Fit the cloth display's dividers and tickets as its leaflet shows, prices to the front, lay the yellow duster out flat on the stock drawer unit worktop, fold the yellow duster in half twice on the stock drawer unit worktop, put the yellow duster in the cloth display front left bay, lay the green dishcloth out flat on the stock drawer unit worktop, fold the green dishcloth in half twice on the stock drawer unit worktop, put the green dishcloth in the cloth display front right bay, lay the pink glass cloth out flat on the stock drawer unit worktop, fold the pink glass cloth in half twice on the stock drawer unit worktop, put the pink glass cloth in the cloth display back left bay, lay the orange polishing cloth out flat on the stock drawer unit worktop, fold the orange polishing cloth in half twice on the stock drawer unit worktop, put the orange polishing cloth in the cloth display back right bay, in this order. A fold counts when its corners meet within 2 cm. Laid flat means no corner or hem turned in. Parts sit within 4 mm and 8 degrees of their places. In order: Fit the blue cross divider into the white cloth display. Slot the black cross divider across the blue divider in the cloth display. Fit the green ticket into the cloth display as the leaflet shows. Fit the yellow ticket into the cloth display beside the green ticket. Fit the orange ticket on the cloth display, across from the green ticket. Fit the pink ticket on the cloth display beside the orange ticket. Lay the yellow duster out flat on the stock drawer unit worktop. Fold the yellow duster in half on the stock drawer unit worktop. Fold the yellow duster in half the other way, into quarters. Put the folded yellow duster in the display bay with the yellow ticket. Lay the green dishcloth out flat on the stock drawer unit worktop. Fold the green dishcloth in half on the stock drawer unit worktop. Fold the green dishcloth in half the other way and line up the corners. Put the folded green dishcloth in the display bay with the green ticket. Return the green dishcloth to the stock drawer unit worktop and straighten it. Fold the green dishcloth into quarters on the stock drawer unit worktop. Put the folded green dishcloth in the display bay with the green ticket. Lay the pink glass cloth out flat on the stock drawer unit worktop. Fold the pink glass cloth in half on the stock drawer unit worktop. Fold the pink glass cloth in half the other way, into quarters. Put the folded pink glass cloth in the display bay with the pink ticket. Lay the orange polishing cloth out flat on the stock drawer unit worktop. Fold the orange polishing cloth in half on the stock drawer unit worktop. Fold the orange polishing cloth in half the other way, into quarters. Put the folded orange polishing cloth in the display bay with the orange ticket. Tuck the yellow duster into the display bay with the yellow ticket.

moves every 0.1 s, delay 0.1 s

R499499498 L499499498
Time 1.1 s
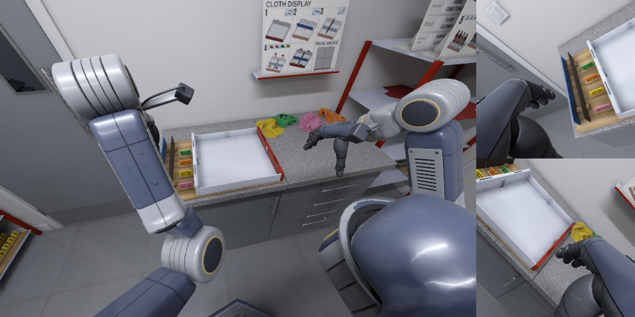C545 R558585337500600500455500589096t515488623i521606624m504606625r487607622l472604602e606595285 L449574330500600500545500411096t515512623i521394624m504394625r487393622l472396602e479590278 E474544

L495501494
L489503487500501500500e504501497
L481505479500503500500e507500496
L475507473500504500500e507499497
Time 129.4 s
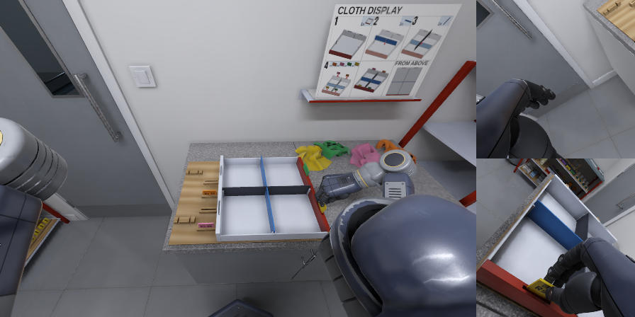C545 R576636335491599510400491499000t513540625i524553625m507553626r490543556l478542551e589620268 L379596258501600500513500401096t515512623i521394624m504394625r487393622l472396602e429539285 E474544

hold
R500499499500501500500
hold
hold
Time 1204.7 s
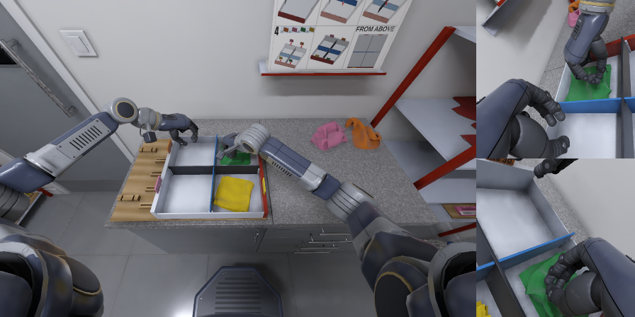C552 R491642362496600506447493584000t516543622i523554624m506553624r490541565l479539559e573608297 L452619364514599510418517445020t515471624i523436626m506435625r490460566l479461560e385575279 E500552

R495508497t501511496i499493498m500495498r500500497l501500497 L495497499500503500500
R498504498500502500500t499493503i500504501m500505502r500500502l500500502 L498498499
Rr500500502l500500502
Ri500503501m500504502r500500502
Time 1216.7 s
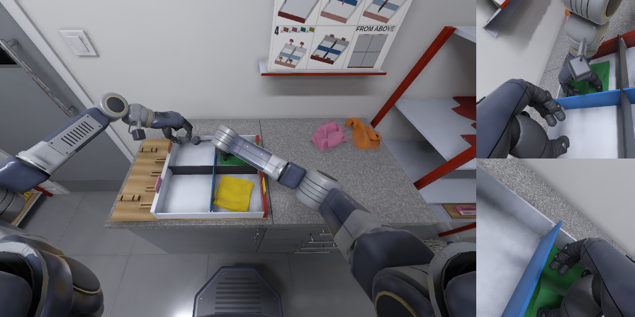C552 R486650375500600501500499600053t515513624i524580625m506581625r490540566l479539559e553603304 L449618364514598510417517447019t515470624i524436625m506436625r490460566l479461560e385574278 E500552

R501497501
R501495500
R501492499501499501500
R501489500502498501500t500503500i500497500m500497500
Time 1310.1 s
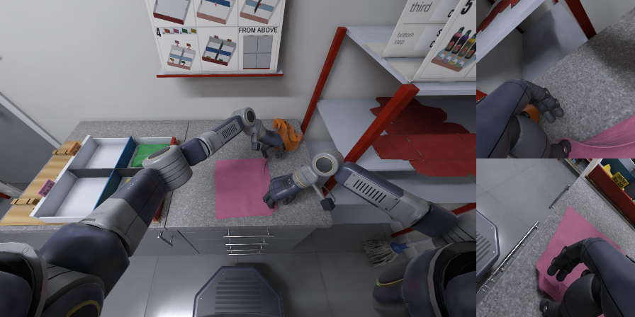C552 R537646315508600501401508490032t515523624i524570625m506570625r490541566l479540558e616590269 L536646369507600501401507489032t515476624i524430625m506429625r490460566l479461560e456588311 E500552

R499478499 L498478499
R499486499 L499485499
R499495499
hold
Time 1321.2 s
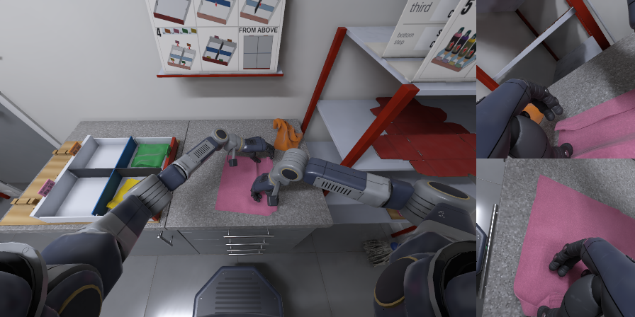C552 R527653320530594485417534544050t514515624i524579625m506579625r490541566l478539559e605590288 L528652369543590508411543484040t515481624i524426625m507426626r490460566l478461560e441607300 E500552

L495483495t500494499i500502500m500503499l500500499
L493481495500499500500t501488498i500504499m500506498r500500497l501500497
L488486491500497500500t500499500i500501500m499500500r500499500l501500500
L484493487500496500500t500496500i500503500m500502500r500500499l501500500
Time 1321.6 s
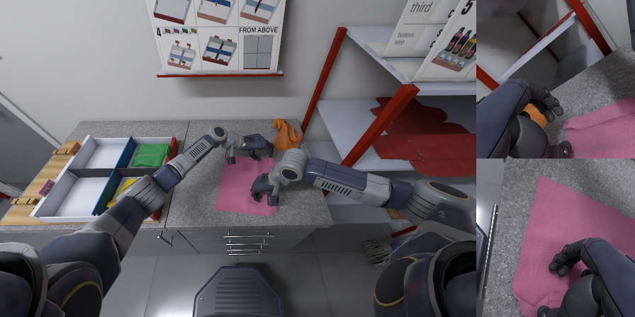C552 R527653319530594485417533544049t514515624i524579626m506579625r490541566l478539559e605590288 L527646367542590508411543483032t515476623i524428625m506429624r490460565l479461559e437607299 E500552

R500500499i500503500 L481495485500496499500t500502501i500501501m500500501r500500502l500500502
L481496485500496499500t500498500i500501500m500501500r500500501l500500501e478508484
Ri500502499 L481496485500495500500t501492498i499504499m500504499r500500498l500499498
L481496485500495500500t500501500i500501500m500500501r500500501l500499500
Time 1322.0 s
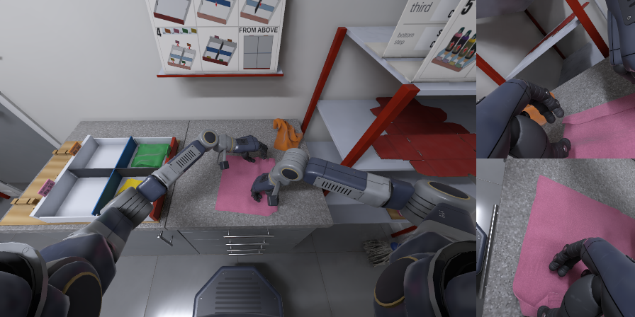C552 R527652319530594485417534544050t514515624i524580626m506579625r490541566l478539559e605590288 L518644361542590512413544477028t515474624i524431625m506431625r490460566l479461560e425612290 E500552

L482497484500496500500t500497500i500502500m500502500r500500499l500500499
L482497484500496500500t499502502m500501501r500500501l500501501
R500501499 L482496485499496500500t500499500i500501500m500502500
L482496485499496501500t500493498i500504499m500505499r500500498l500500499
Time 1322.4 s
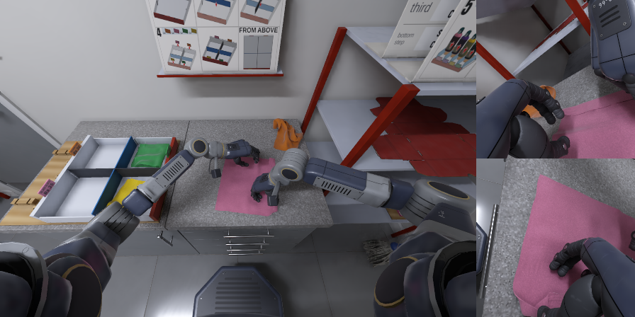C552 R527653320530594485417534544050t514515624i524580625m506579625r490541566l478539559e605590288 L510642355542590515415544471023t515471624i523433625m506433625r490460565l479461559e418617280 E500552

R500500499 L483498485500495501500t500499500i500499500m500501500r500500501l500500501
Ri500501501 L484501484500495500500t500495499i500501500m500502499r500500499l500499500
L487504482500495500500t500502502m500502501r500500501l500500501e494510475
R500501499 L490506480500495500500t500499501i500503501m500504501r500500501
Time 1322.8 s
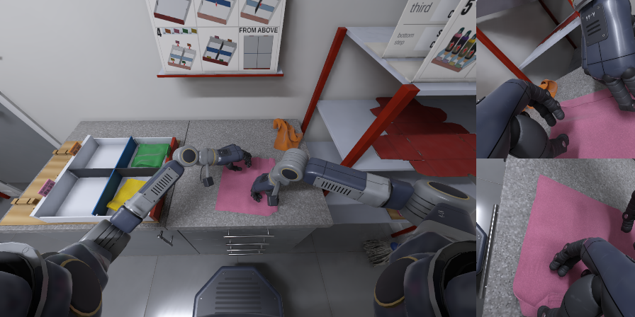C552 R527653320530594485417534544050t514515624i524579625m506579625r490541566l478539559e606590288 L503642348540590518418544464017t515467623i523434625m506436625r490460565l478461559e415621269 E500552

L491508480500496500500i500503501
L491509480500496500500t500497500i500504500m500504500
R500500499i500502500 L490509480500495501500i500502499m500502499
L491509480499495501500t500493498i500504499m500504498r500500499l501500499
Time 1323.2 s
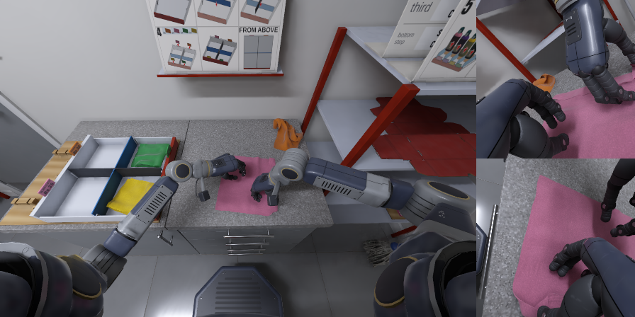C552 R527652320530594485417534544049t514515624i523579626m506579625r490541566l478539559e606590288 L499646340539590521421544458012t515466624i523438625m506440626r490460566l478461559e419627254 E500552

R500501499 L494512484499497500500t500499500i500503500m500501500r499500500l501500500
L497516489t500496499i500501500m500502500r500500499
L498515493500499500500t501490497i499504499m500505499r500499498l500499498
L499511496t500499500i500501500m500501500r501500500l500500501
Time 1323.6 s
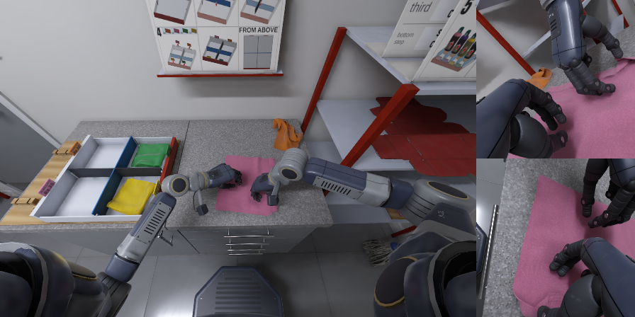C552 R527652320530594485417534544050t514515624i523579625m506579625r490541566l478539559e605590288 L497652334538590522422544455005t515462624i523441625m506443625r490460566l479461559e424630244 E500552

Lt499505502m500498501r500500501l500500501
hold
L500500499t500504501
Ri501503500
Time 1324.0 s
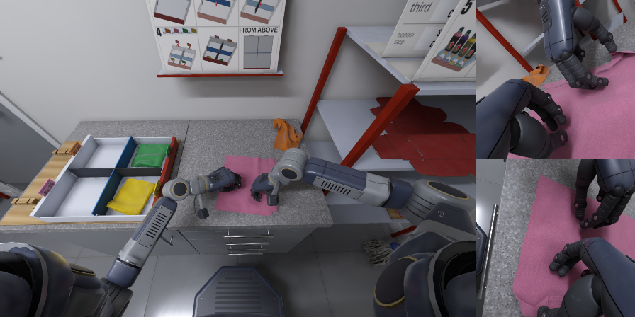C552 R527653320530594485417534544049t514515624i523579625m506579625r490541566l478539559e605590288 L497654334538590522423544454007t515464625i523442625m506442625r490460566l479461560e424630243 E500552

hold
hold
L500500499
hold
L500500499
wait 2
Ri500503501 L500500499
L500501499
L500502499
L500502499
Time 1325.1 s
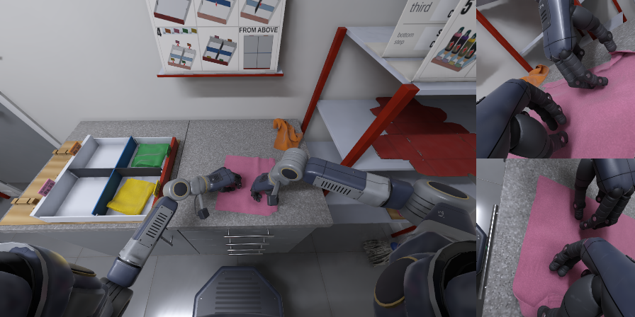C552 R527652320530594485417534544049t514515624i523579626m506579625r490541566l478539559e605590288 L497654334538590523423544454006t515463624i523442625m506442625r490460566l479461560e424630244 E500552

R501500499i501503500 L500502499
L500502499t500502501
R500501499i501503500
Lt499504501
hold
R500500499 Lt499505501
hold
Lt499506501
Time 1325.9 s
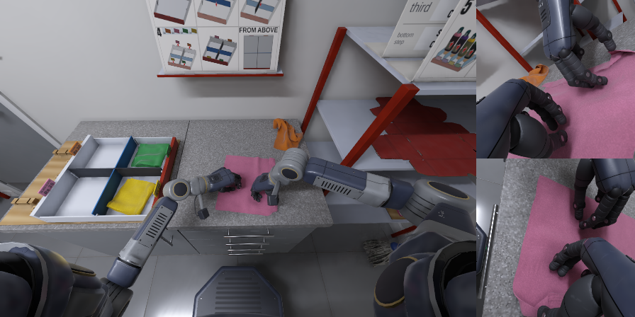C552 R527652320530594485417534544050t514515624i524580626m506579625r490541566l478539559e605590288 L497654334538590522423544454006t515463624i523442625m506442625r490460566l479461560e424630243 E500552

Ri500502500
R500500498
R500498497499500499500 Lt499506501
R501497496499501499500
R503498495500502500500i500499500 Lt500507501
R505499493500503500500i500498500
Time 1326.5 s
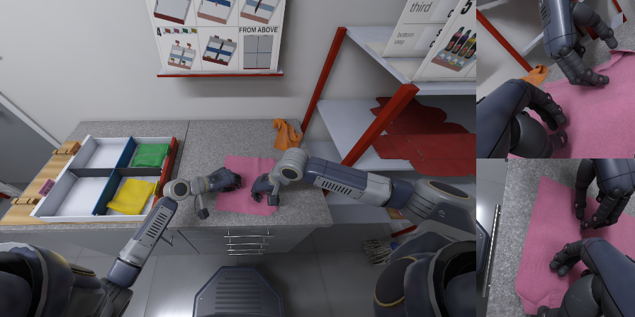C552 R528652318531594483418535545051t514515624i524581626m506579625r490541566l478539559e606590287 L497654334538590522423544454006t515463624i523442625m506442625r490460566l479461560e424630243 E500552

R505500492500503500500 Lt499507502
R504500492500504500500
R505499492500504500500 Lt499507502
R505499492500503500500
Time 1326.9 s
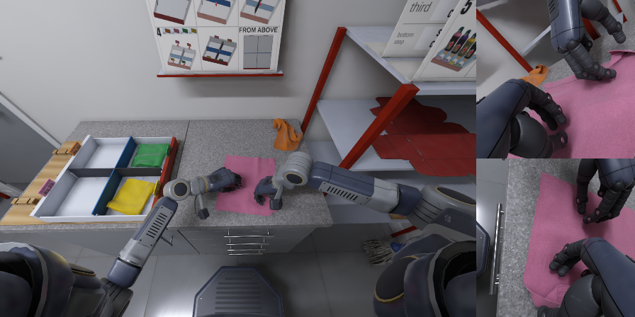C552 R530652315529594482420535549050t514515624i524580626m506579625r490541566l478539559e608590284 L497654334538590523423544454007t515464624i523442625m506442625r490460566l479461560e424630243 E500552

R505500493500503500500 Lt500508502
R506500493500503500500
R507500493
R507500494
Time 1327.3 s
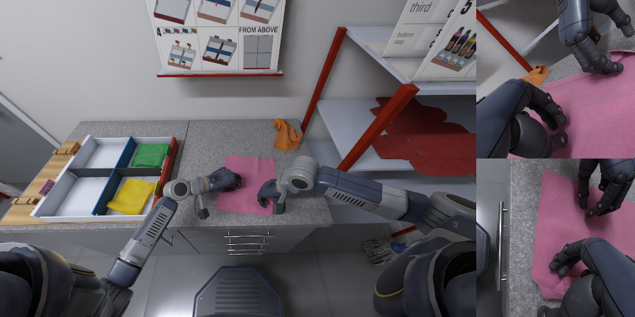C552 R533652312528594481422534552050t514515624i524580626m506579625r490541566l478539559e611591280 L497654334538590523423544454007t515464624i523442625m506442625r490460566l479461560e424630243 E500552

R507499494
R507499494 Lt500508502
R507500494
R507500494e505495495 Lt500509502
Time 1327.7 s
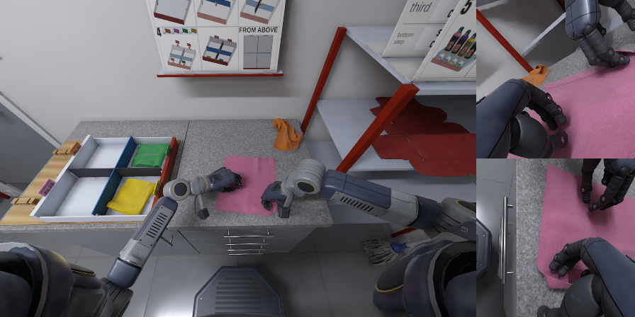C552 R536652310528594481422534552050t514515624i524580626m506579625r490541566l478539559e613590276 L497654334538590523423544454007t515464624i523442625m506442625r490460566l479461560e424630243 E500552

R507500494e505494495
R507500495e505496493 L499502499
R507499495e504498492
R508499495 Lt500509502
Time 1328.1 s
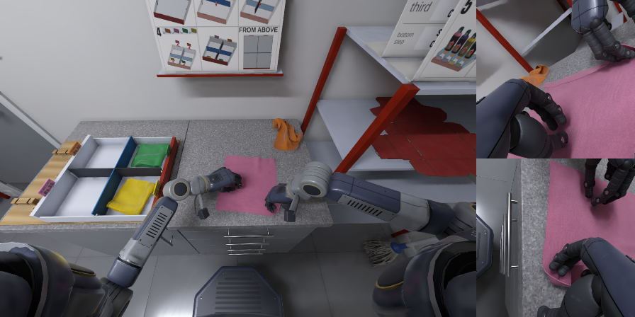C552 R539652308528594481422534552050t514515624i524580626m506579625r490541566l478539559e616588273 L497654334538590523423544454007t515464624i523442625m506442625r490460566l479461560e424630243 E500552

R508500495
R507500495
R507500495
R507500495 Lt500509502
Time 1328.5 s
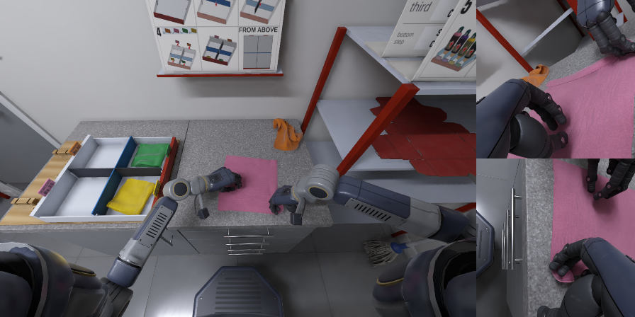C552 R542652306528594481422534552050t514515624i524580626m506579625r490541566l478539559e618587270 L497654334538590523423544454007t515464624i523442625m506442625r490460566l479461560e424630243 E500552

R508500495
R508499495
R508499495 L499502499
R507500495
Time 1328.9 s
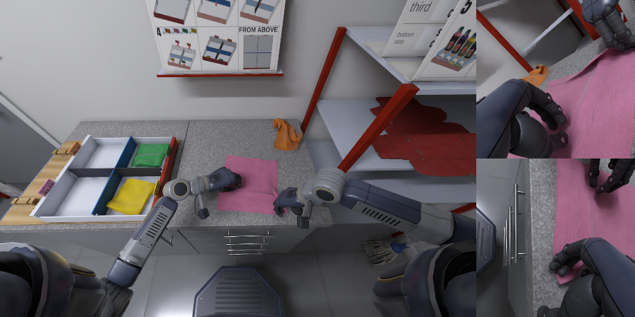C552 R546652304528594481422534552050t514515624i524580626m506579625r490541566l478539559e620586264 L497654334538590523423544454008t515465625i523442625m506442625r490460566l479461560e424630244 E500552

R507500495 Lt500509502
R506500496
R505499496
hold
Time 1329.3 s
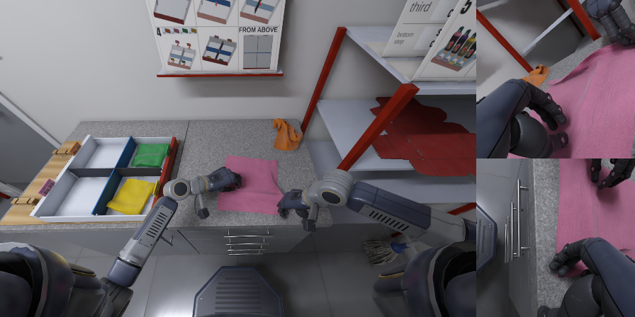C552 R549652303528594481422534552050t514515624i524580626m506579625r490541566l478539559e622584261 L497654334538590523423544454008t515465625i523442625m506442625r490460566l479461560e424630244 E500552

R501500499
L498502499
hold
R499499499
hold
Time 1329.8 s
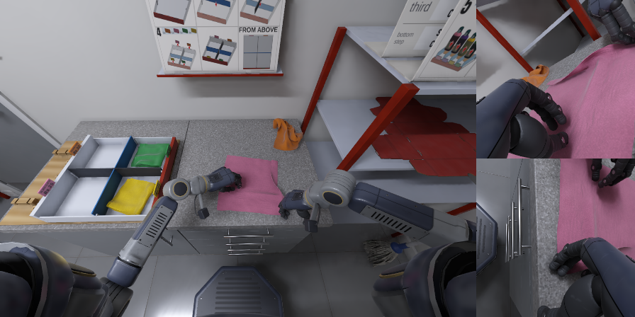C552 R550652303528594481422534552050t514515624i524580626m506579625r490541566l478539559e622584260 L497654334538590523423544454008t515465625i523442625m506442625r490460566l479461560e424630244 E500552

hold
R498498502501498501500 Lt499508501
R497497504502497502500
R497497507502497502500
R497498509501497502500
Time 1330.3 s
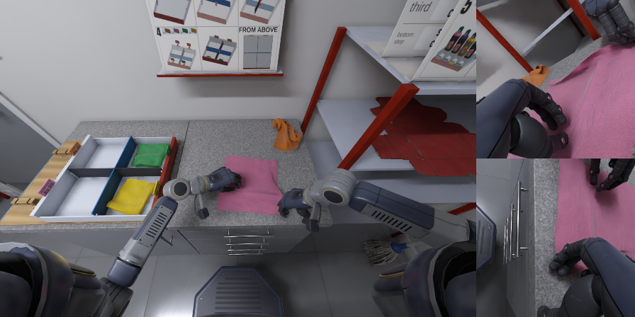C552 R549651305527595483419532550050t514515624i524580626m506579625r490541566l478539559e622584261 L497654334538590523423544454009t515466625i523442625m506442625r490460566l479461560e424630244 E500552

R496500511501497501500
R497500512501497501500 L499502499
R497500511 Lt500507501
R497500511500498501500
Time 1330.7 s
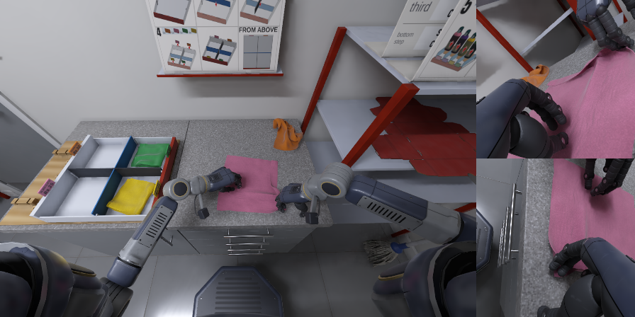C552 R548651310526595485417530547050t514515624i524580626m506579625r490541566l478539559e621584264 L497654334538590523423544454009t515466624i523442625m506442625r490460566l479461560e424630244 E500552

R496500511501497501500
R497500511501497501500 Lt499506501
R499500511
R500500511501499501500
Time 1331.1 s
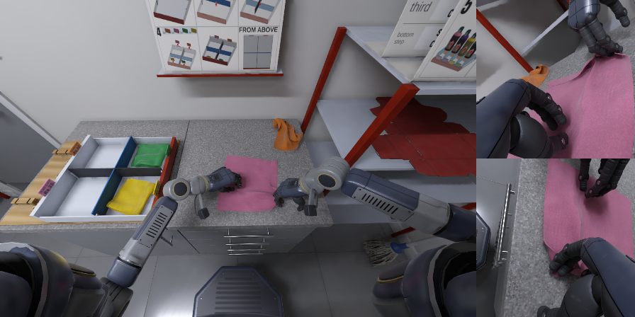C552 R547651315525596487415528544050t514515624i524580626m506579625r490541566l478539559e619585268 L497654334538590523423544454009t515466624i523442625m506442625r490460566l479461560e424630244 E500552

R500500511501498501500
R500499512500498500500e498496510 Lt499505502
R500499512500498500500
R500500512 Lt500505502
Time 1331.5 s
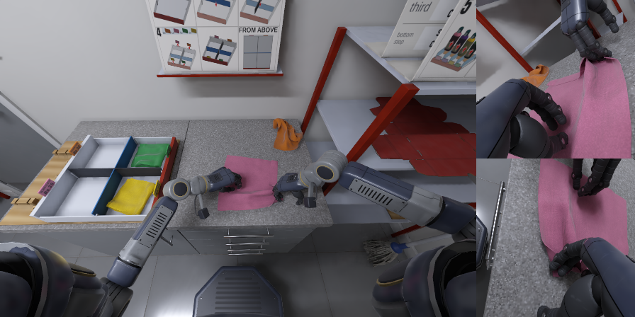C552 R547651320525596488414528542050t514515624i524580626m506579625r490541566l478539559e619584270 L497654334538590523423544454009t515466624i523442625m506442625r490460566l479461560e424630244 E500552

R500500511500499500500
R501499511501498501500
R501499511501498501500
R500500511500498500500 Lt499505501
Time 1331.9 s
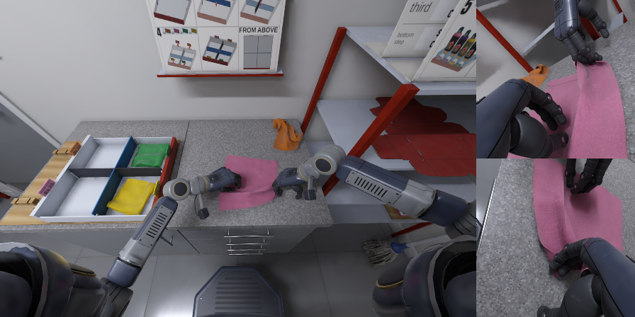C552 R548651326524596489412526540050t514515624i524580626m506579625r490541566l478539559e617584274 L497654334538590523423544454008t515465625i523442625m506442625r490460566l479461560e424630244 E500552

R500500512
R502500512
R502500511 Lt499505500
R501499511
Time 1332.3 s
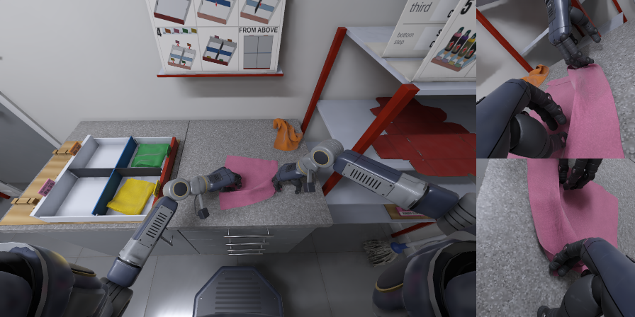C552 R548652331524596489412527538050t514515624i524580626m506579625r490541566l478539559e616584277 L497654334538590522423544454008t515465625i523442625m506442625r490460566l479461560e424630243 E500552

R501499512
R502500512e497497508
R502500511e497496508
R501499511 L499502499
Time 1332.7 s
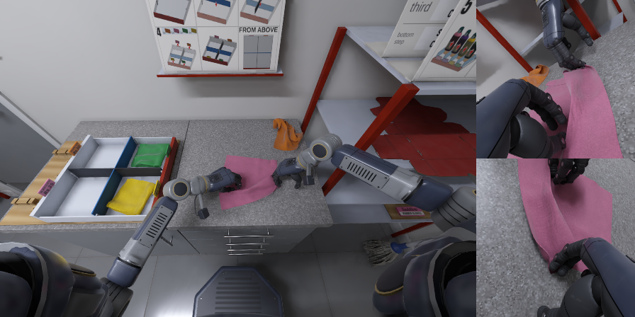C552 R549652337524596489412527538050t514515624i524580626m506579625r490541566l478539559e614583281 L497654334538590522423544454008t515465624i523442625m506442625r490460566l479461560e424630243 E500552

R501499512
R501499511
R501500511
R502500511
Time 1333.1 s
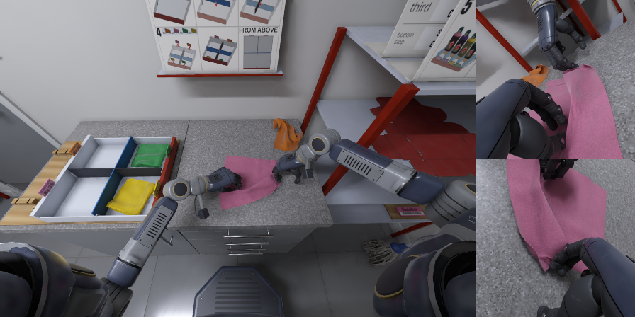C552 R550652343524596489412527538050t514515624i524580626m506579625r490541566l478539559e612584284 L497654334538590522423544454008t515465624i523442625m506442625r490460566l479461560e424630243 E500552

R502500511 Lt500504502
R502500511
R502500511
R502499511
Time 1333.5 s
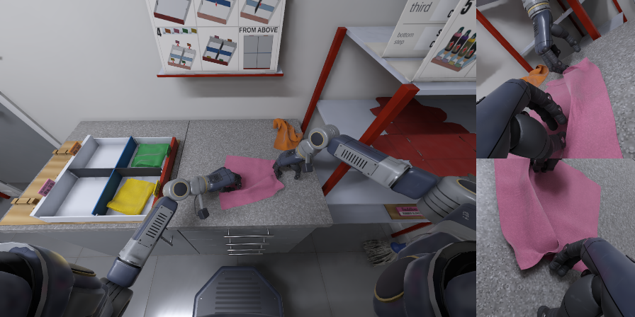C552 R551652348524596489412527538050t514515624i524580626m506579625r490541566l478539559e610584287 L497654334538590523423544454007t515464625i523442625m506442625r490460566l479461560e424630243 E500552

R503499512
R503500512 Lt499505501
R502500511 L500502499
R502500511e495497507
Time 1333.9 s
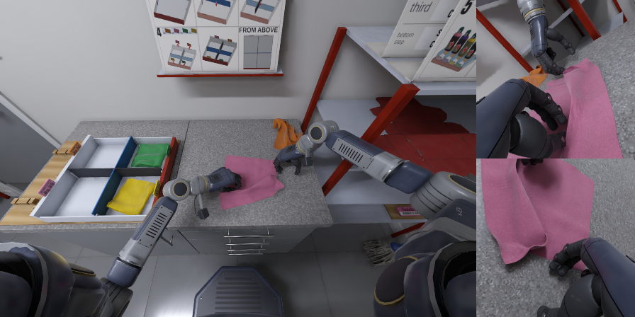C552 R552652353524596489412527538050t514515624i524580626m506579625r490541566l478539559e607584289 L497654334538590522423544454007t515464625i523442625m506442625r490460566l479461560e424630243 E500552

R503500511e495496508
R504499511
R505499511
R506500510
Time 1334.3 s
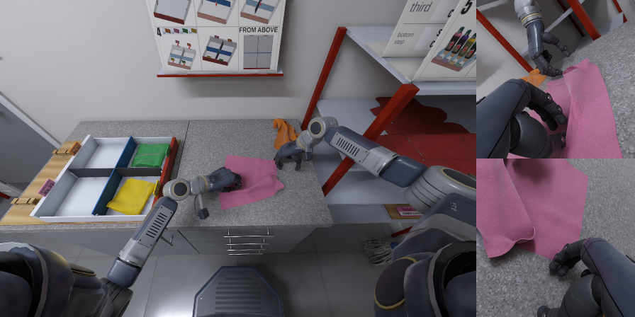C552 R554652358524596489412527538050t514515624i524580626m506579625r490541566l478539559e605583292 L497654334538590522423544454008t515465625i523442625m506442625r490460566l479461560e424630243 E500552

R505500507 Lt499505500
R503499504
R502499502
L499501499
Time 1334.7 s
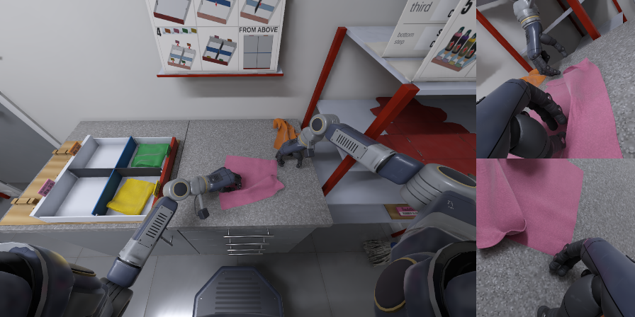C552 R555652361524596489412527538050t514515624i524580626m506579625r490541566l478539559e604583293 L497654334538590522423544454008t515465624i523442625m506442625r490460566l479461560e424630243 E500552

hold
hold
R499494497 L499502499t499504501
R499487495500501500500
R499480494500502500500 Lt499503502
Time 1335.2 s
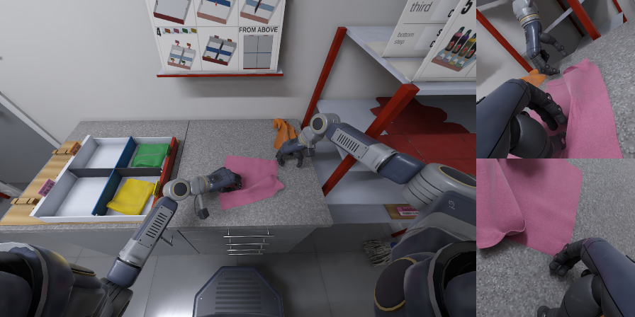C552 R555649360524596489412527539050t515515624i524580626m506579625r490541566l478539559e605582293 L497654334538590522423544454008t515465624i523442625m506442625r490460566l479461560e424630243 E500552

R497478493500503500500
R495482489500503500500e508490496
R492488484500503500500e508492493
R489493480500503501500e508497491
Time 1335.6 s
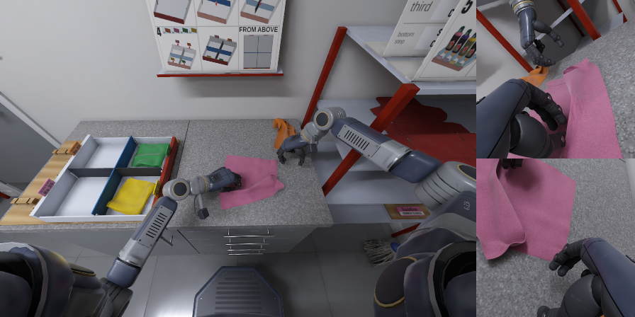C552 R553642356524596488414527543050t514515624i524580626m506579625r490541566l478539559e609578290 L497654334538590522423544454007t515464625i523442625m506442625r490460566l479461560e424630243 E500552

R488497478500503501500
R488499477500503500500 Lt499505500
R487499478500503500500
R487499478500503501500
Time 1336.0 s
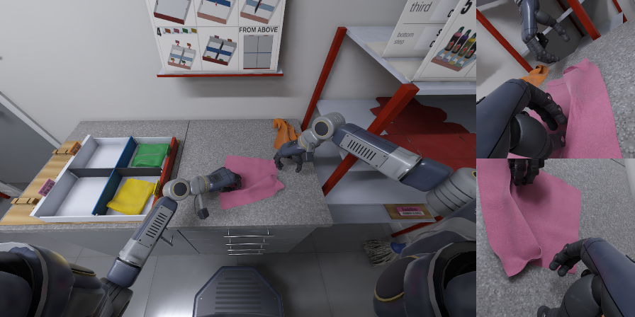C552 R548641346523597487416526547050t515515624i524580626m506579625r490541566l478539559e612578286 L497654334538590522423544454007t515464624i523442625m506442625r490460566l479461560e424630243 E500552

R486499477500503501500e505499493 L500501499
R487500477500503500500
R487501478500504500500 L499502499
R486503479500504500500 L499502499
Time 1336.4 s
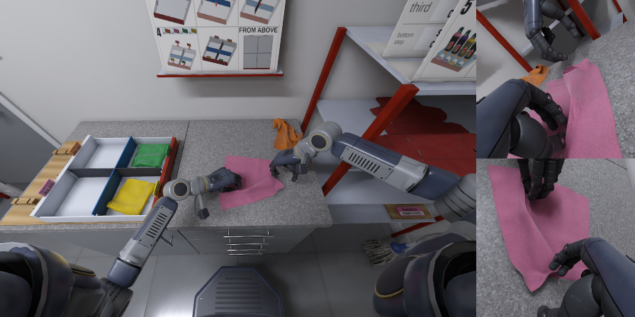C552 R542641336521597486418525551050t515515624i524580626m506579625r490541566l478539559e614579283 L497654334538590522423544454008t515465624i523442625m506442625r490460566l479461560e424630243 E500552

R486505478500503500500
R486506478500503500500
R487507480500503500500
R491513487500502500500e498506499 Lt500504502
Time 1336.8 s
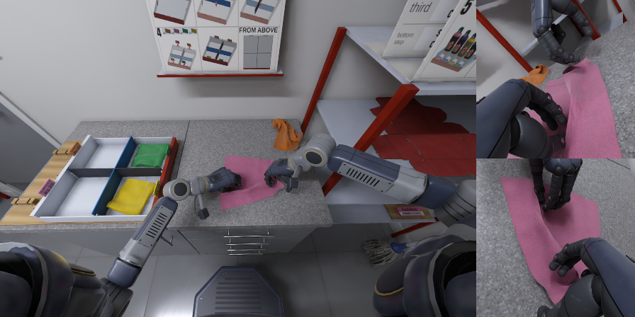C552 R537644327520597486421525556050t515515624i524580626m506579625r490541566l478539559e614581282 L497654334538590522423544454008t515465624i523442625m506442625r490460566l479461560e424630243 E500552

R495519493500501500500e497508500
R497518497e497509499
R498513498e498507499
R500507499 Lt499505501
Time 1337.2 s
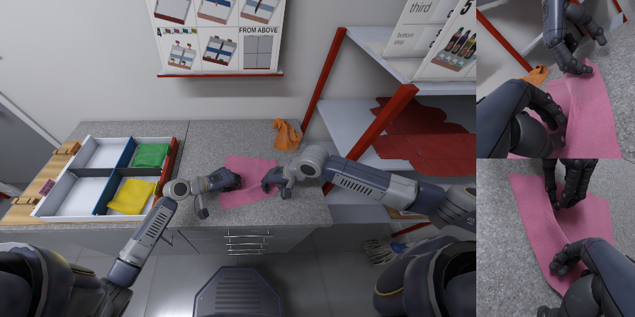C552 R535652326520597485421525556050t515515624i524580626m506579625r490541566l478539559e613585281 L497654334538590523423544454007t515464625i523442625m506442625r490460566l479461560e424630243 E500552

R500502499
Lt499506501
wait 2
R500501499
R500502499
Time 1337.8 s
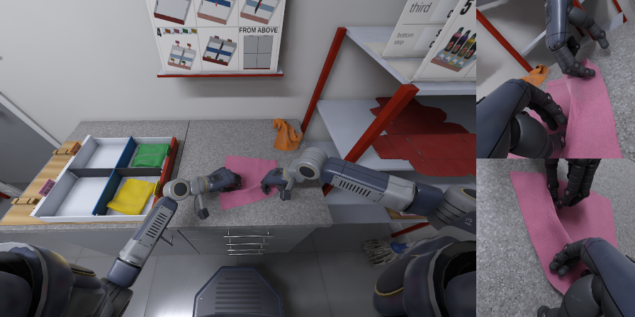C552 R535652326520597485421525556050t515515624i524580626m506579625r490541566l478539559e613585281 L497654334538590522423544454007t515464624i523442625m506442625r490460566l479461560e424630243 E500552

hold
R499501500
hold
Lt499506501
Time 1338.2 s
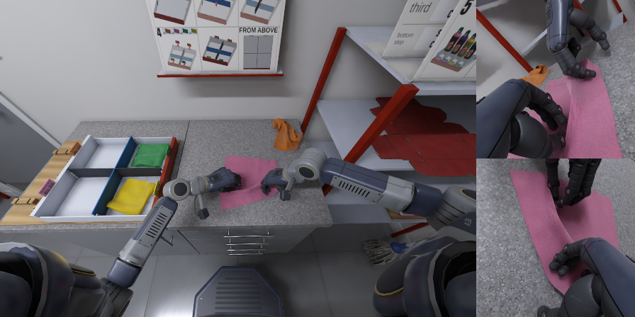C552 R535653326520597485421525556050t515515624i524580626m506579625r490541566l478539559e613585281 L497654334538590522423544454007t515464624i523442625m506442625r490460566l479461560e424630243 E500552

R500500498
R500501496
R499501493
R499501490
R499500489 Lt499506501
